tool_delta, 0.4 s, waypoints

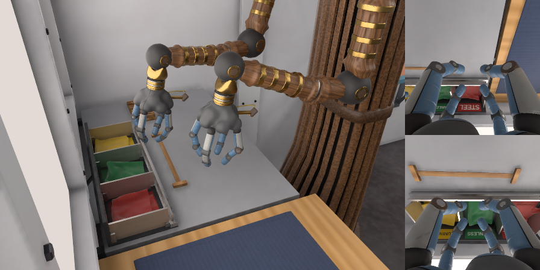R -198 657 1031, -18 98 -7, -39 -14 -91, 45, tips 0 -33 179, 32 0 179, 0 32 179, -32 0 179. L 20 627 859, -16 98 -7, 90 12 -41, 57, tips 0 38 179, 38 0 178, 0 -39 179, -39 1 179. Base. Camera 794, -1 54 84, 100 2 0

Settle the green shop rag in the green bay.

R527406465502502501500i500500500m500500500r500500500 L500500500500500500501t500500500i500500500m500500500r500500500 B500500500
